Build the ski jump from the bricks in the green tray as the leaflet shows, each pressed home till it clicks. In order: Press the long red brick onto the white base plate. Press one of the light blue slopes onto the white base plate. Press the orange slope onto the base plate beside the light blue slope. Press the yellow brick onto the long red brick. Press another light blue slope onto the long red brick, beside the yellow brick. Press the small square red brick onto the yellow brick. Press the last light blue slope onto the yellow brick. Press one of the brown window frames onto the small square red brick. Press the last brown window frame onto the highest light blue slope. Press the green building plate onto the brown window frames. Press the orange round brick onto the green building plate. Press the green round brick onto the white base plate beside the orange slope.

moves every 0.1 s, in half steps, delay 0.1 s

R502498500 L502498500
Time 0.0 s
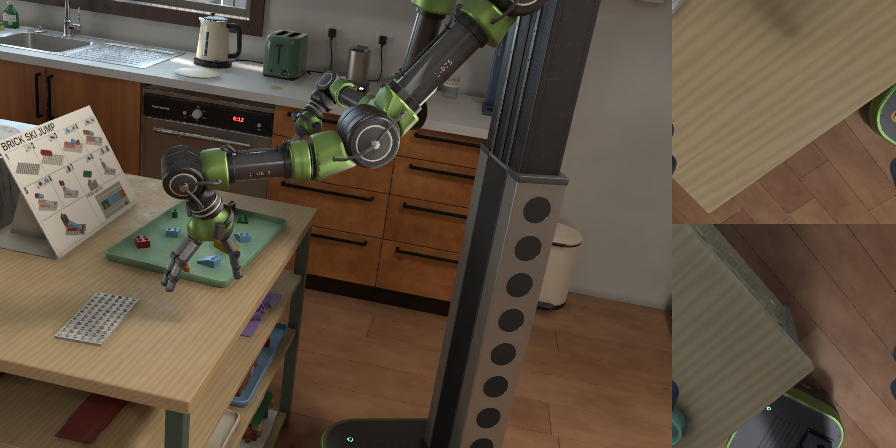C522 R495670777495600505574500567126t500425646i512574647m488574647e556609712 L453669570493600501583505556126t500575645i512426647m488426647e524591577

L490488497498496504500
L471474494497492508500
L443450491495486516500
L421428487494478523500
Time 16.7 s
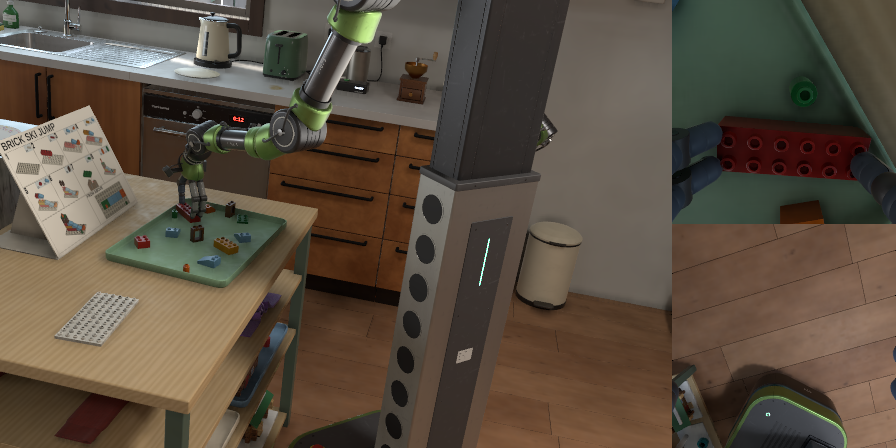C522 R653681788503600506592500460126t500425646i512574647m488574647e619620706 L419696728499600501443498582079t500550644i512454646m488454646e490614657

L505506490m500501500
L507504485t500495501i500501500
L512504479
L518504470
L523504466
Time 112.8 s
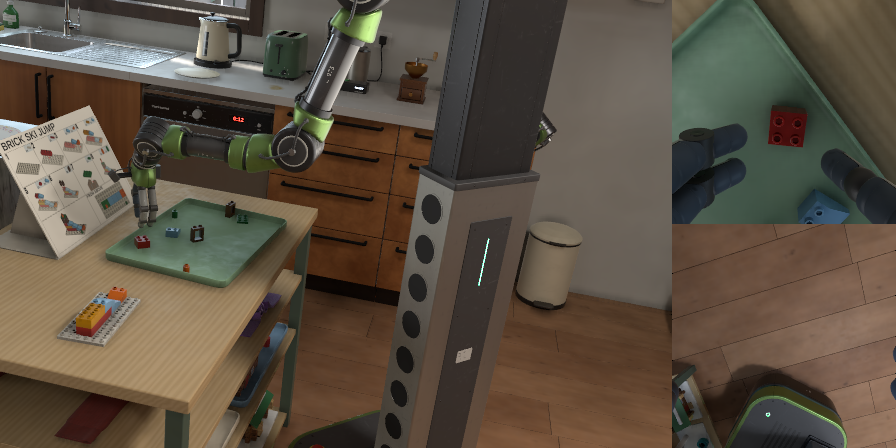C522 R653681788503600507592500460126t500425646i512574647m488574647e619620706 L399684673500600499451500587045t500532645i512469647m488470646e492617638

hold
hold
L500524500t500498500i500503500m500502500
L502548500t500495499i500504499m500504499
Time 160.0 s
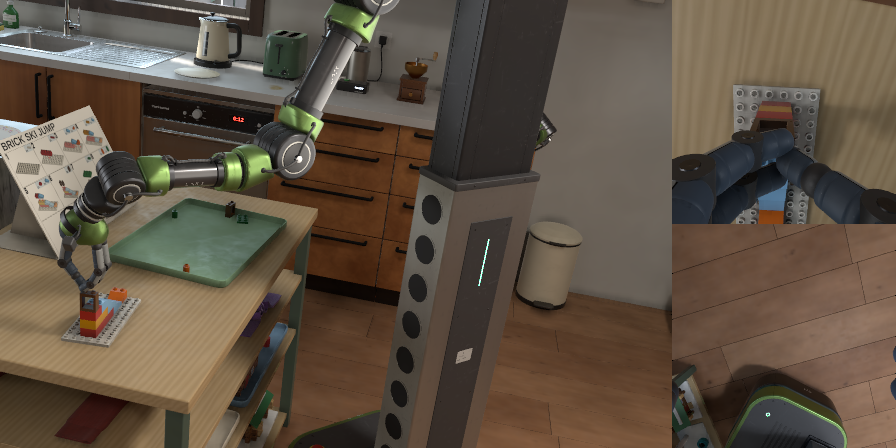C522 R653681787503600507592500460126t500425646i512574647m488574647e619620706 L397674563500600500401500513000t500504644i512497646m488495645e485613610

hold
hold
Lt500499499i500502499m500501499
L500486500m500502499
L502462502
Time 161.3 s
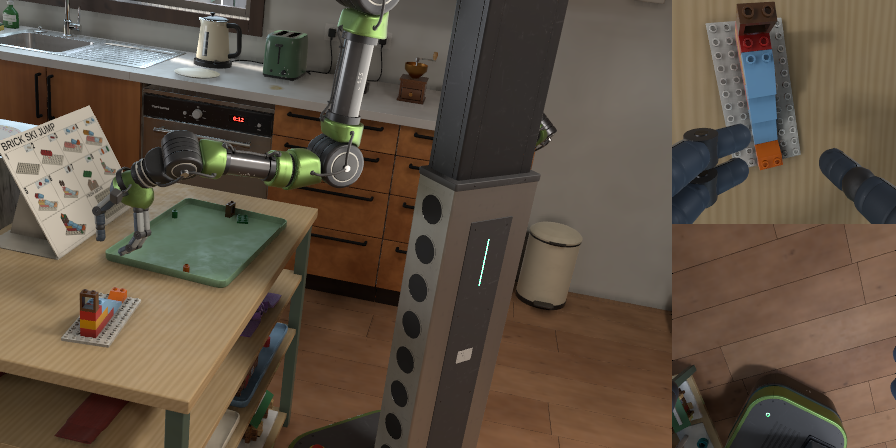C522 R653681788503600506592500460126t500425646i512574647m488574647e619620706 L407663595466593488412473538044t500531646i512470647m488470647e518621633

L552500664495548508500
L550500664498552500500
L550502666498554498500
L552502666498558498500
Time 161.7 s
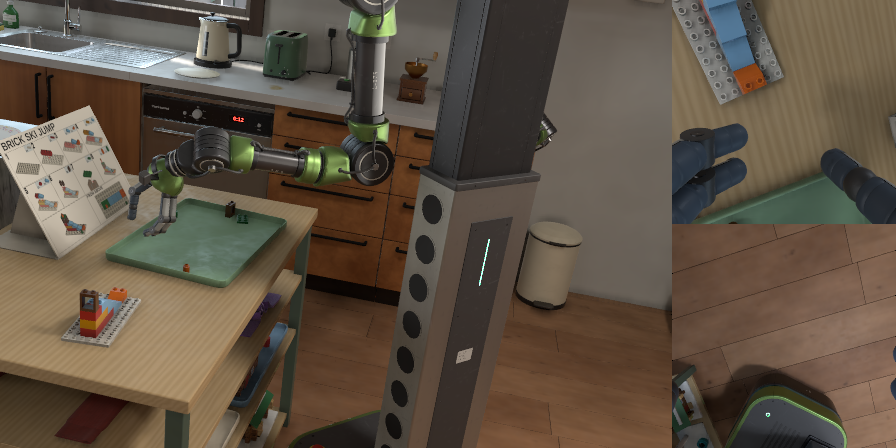C522 R653681788503600507592500460126t500425646i512574647m488574647e619620706 L413663618461592493424471558045t500531646i512470647m488470647e530620637

L554502666498558498500
L554502666498560498500
L552500666500560498500
L550502666500562498500
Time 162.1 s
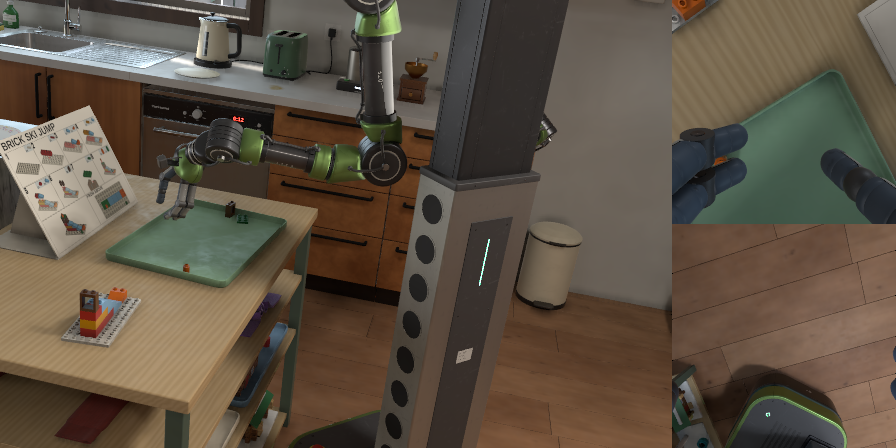C522 R653681788503600506592500460126t500425646i512574647m488574647e619620706 L421663645461592504445474579045t500531646i512470647m488470647e538619635

L550502666500562500500
L550502666500560500500
L550502666500560500500
L550500666500558502500
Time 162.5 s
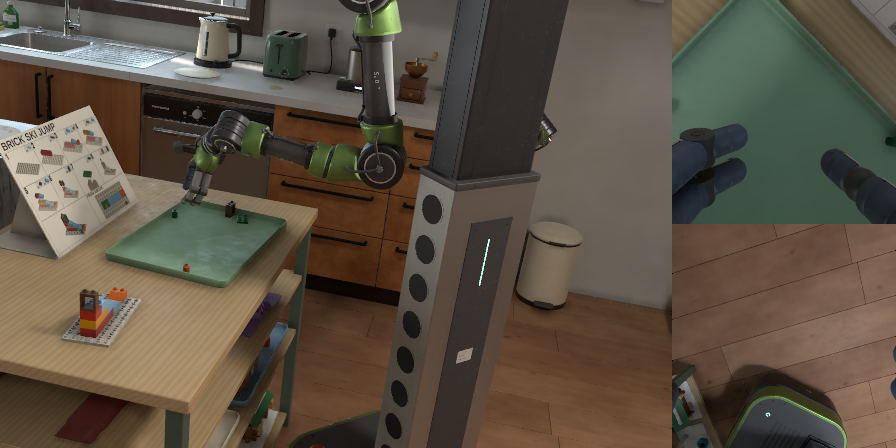C522 R653681788503600506592500460126t500425646i512574647m488574647e619620706 L429663672464592515473475593045t500531646i512470647m488470647e538619629

L550502668500556502500
L552500668500554502500
L550502668498552498500
L550506668491550489500
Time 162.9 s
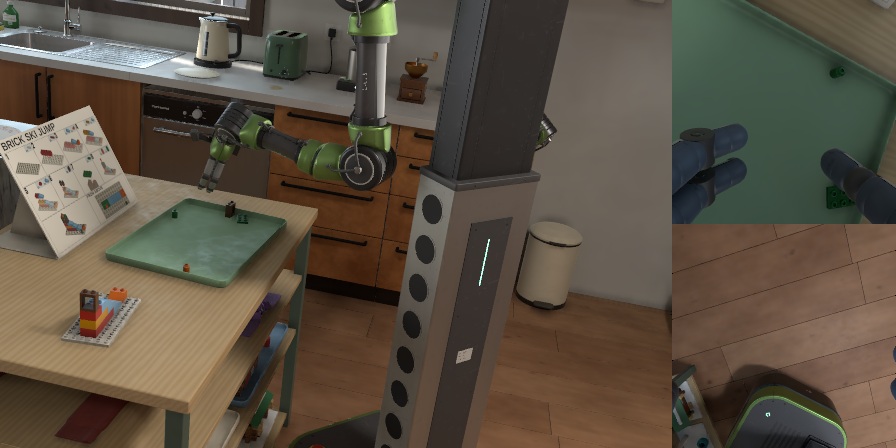C522 R653681788503600506592500460126t500425646i512574647m488574647e619620706 L436663698469592524502476597045t500531646i512470647m488470647e530620626

L546518667478546478500
L544534663463542467500
L536550645455536464500
L530564618457530468500
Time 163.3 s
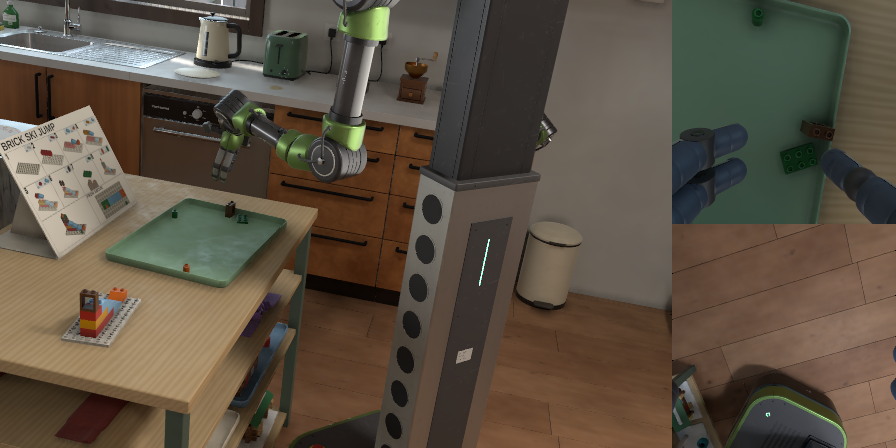C522 R653681788503600507592500460126t500425646i512574647m488574647e619620706 L444667724485597518524486596045t500531646i512470647m488470647e514621636

L521568581466522477500
L516564545481514486500
L510550519491508493500
L504530504498504496500
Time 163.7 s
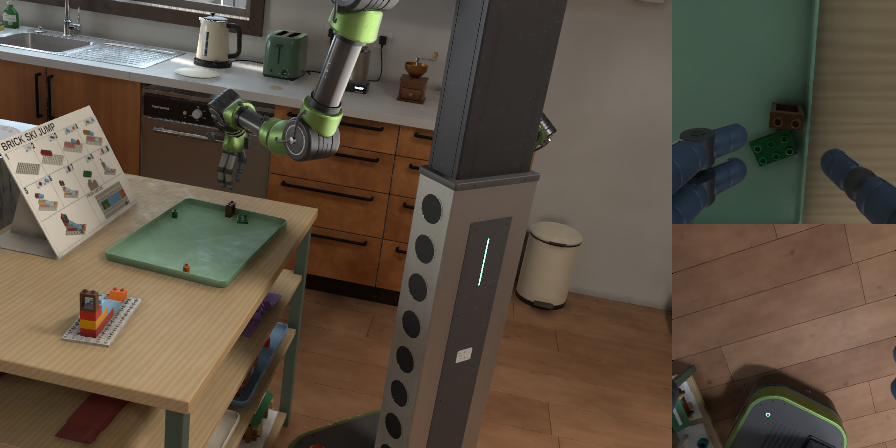C522 R653681788503600506592500460126t500425646i512574647m488574647e619620706 L447678737499600500535500594045t500531646i512470647m488470647e499617654

hold
hold
hold
hold
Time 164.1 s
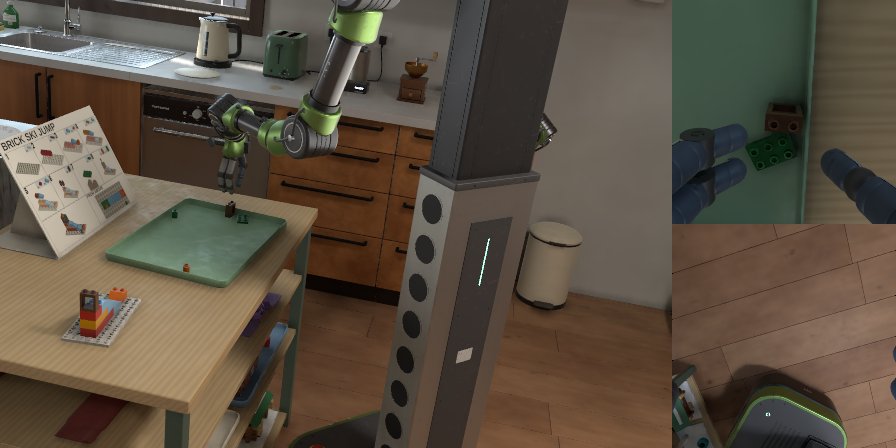C522 R653681788503600507592500460126t500425646i512574647m488574647e619620706 L448681737500600500536500593045t500531646i512470647m488470647e498616656

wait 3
L500498496
hold
hold
L498520496
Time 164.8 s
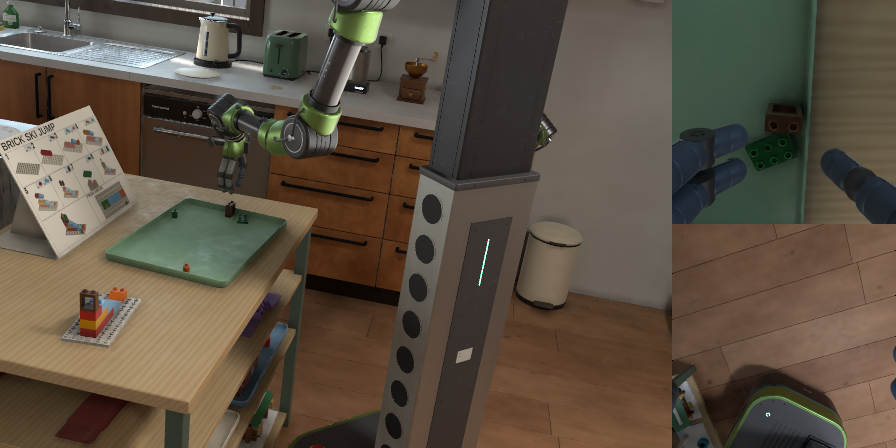C522 R653681788503600506592500460126t500425646i512574647m488574647e619620706 L448680737500600500536500593045t500531646i512470647m488470647e498616656

L496542496
L494560497
L494562499
L496554498
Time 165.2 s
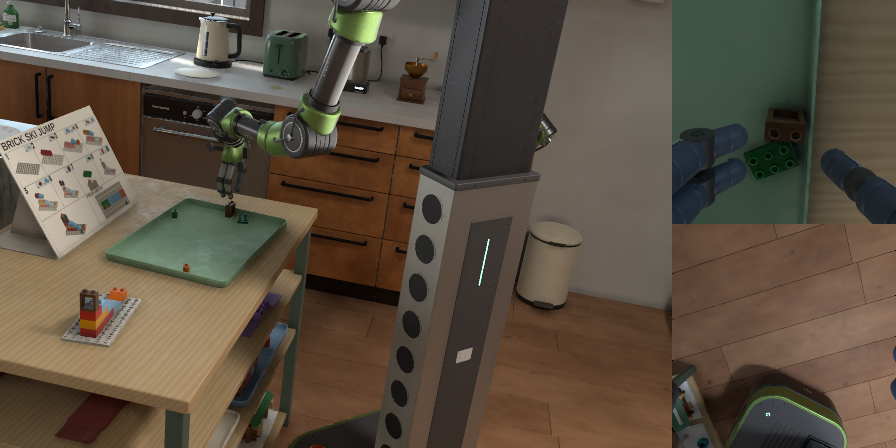C522 R653681788503600506592500460126t500425646i512574647m488574647e619620706 L447686737500600500536500593045t500531646i512470647m488470647e497616656

L500542498i500501500
L502530496t500496499i500503499m500503499
L502520498t500498500i500502500m500502500
L500510498t500496499i500503499m500503499
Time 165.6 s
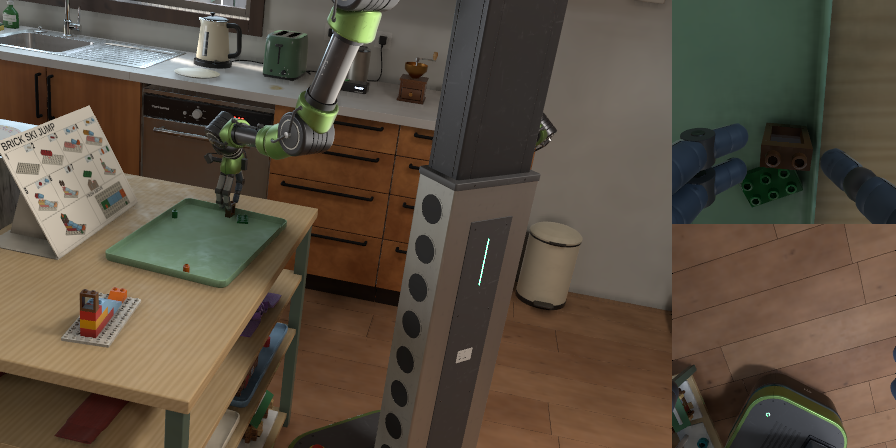C522 R653681788503600506592500460126t500425646i512574647m488574647e619620706 L447694737500600500536500593042t500530645i512471646m488471646e495615658

Lt500501500i500500501m500499500
Lt500500501m500500501
Lt500497501i500503501m500503501
Lt500489500i500512499m500511500
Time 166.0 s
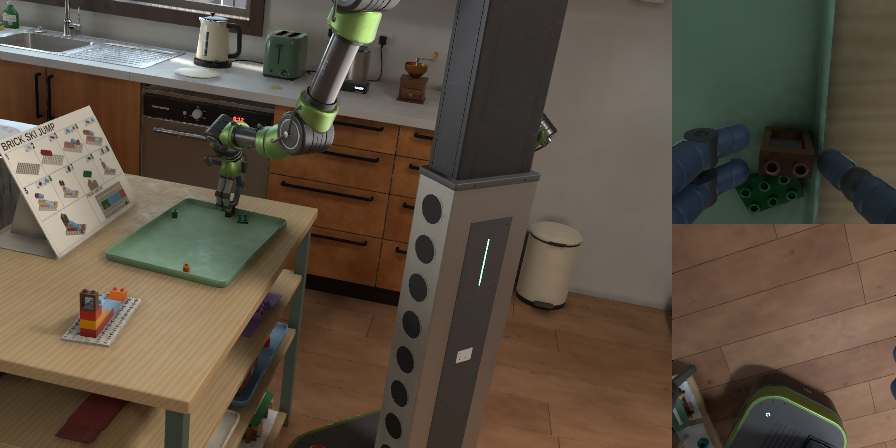C522 R653681788503600506592500460126t500425646i512574647m488574647e619620706 L447695737500600500536500593041t500529646i512471647m488471647e495615658

Lt500497499i500504499m500502499
Lt500494498i500506498m500505499
Lt500498500i500502500m500501500
Lt500494499i500504499m500505499
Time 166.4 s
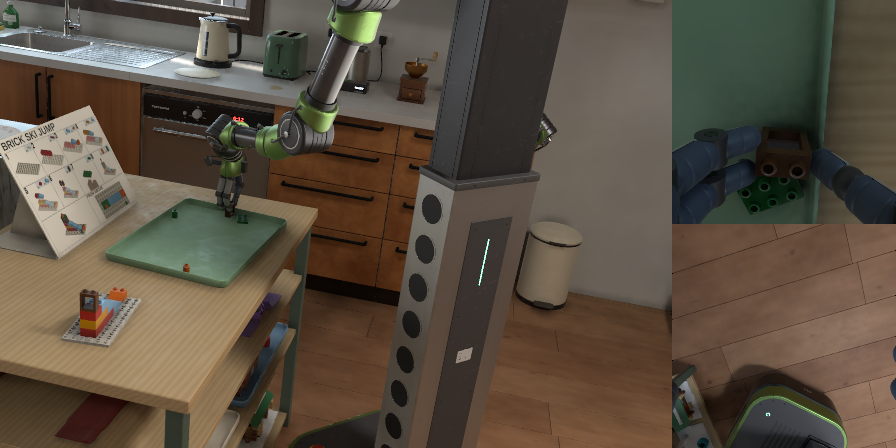C522 R653681788503600506592500460126t500425646i512574647m488574647e619620706 L447695737500600500536500593029t500523645i512478646m488477646e495615658

Lt500493499i500506499m500506499
Lt500493498
hold
Lt500493498
hold
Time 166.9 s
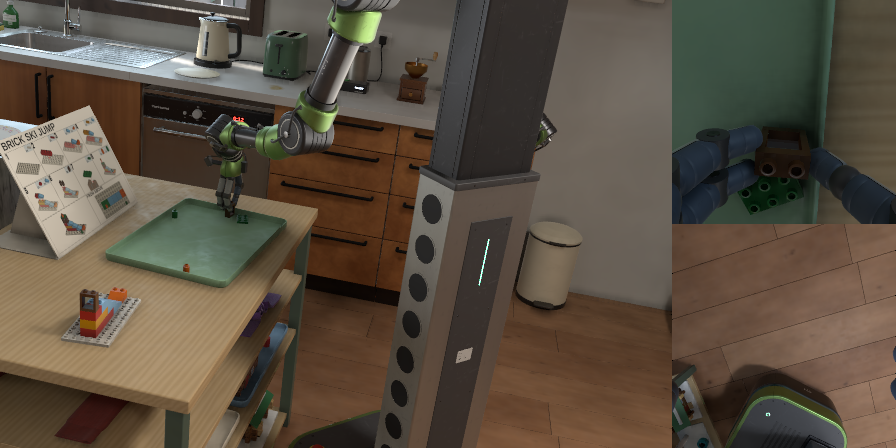C522 R653681788503600506592500460126t500425646i512574647m488574647e619620706 L447695737500600500536500593026t500522645i512478646m488478646e495615658

hold
L500474496i500506498m500506498
L499448494502498502500t500493498
L497412486511492507500m500507498
L495390470521484514500t500492497
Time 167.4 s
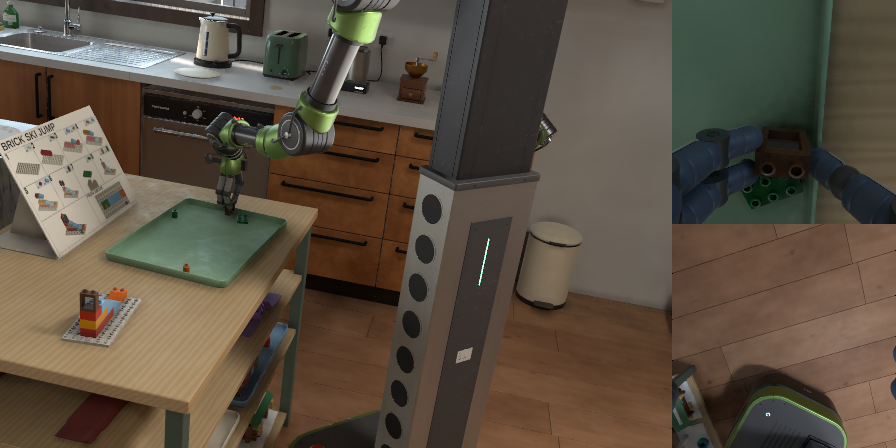C522 R653681788503600506592500460126t500425646i512574647m488574647e619620706 L446690737499600501535500594026t500522645i512479646m488478646e497616656

L489378439538474525500i500507498
L480382405551468534500t500491497m500507498
L471404372549462534500
L463430351538458527500
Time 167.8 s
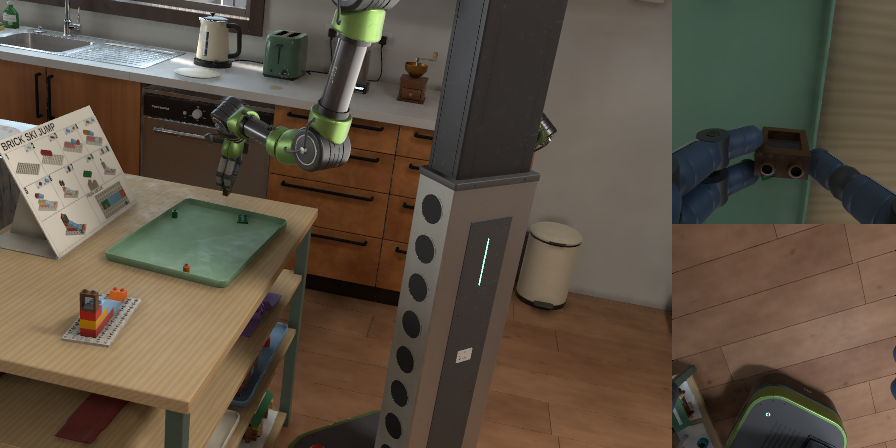C522 R653681788503600506592500460126t500425646i512574647m488574647e619620706 L445675730488598516526488596026t500521645i512479646m488478646e507620643

L458458337523454516500m500508498
L454480333513450507500
L452494332506446501500
L452500332502444498500
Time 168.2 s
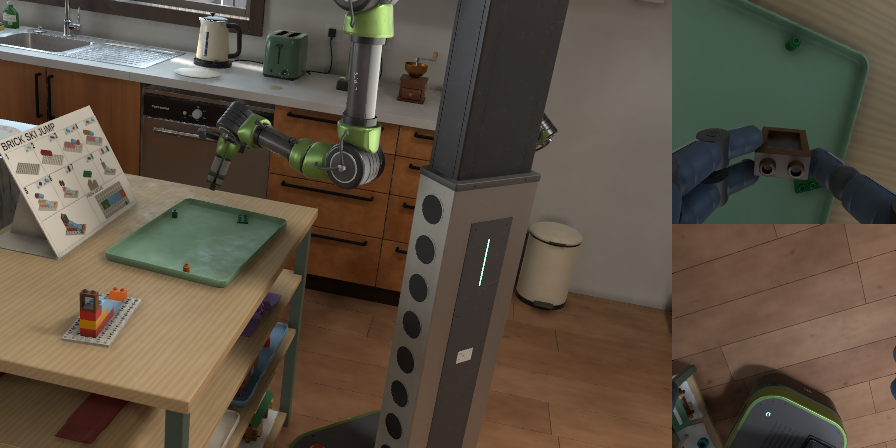C522 R653681787503600507592500460126t500425646i512574647m488574647e619620706 L438665707472592527505473596026t500521645i512479646m488478646e525621628

L452500332502442496500
L451500330502442496500
L451502330502440498500
L451502330502438498500
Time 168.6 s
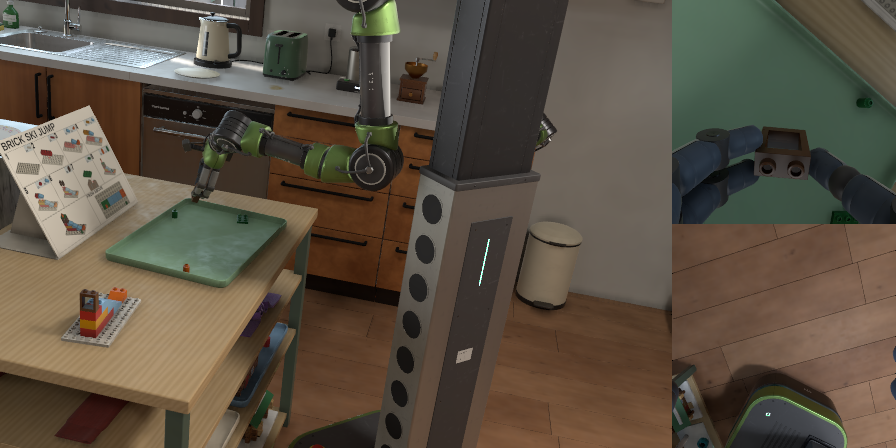C522 R653681788503600506592500460126t500425646i512574647m488574647e619620706 L430665678466592519472471592026t500521645i512479646m488478646e538619628

L451502330500438500500
L451502330502438500500
L451502328502438500500
L451502328502438500500
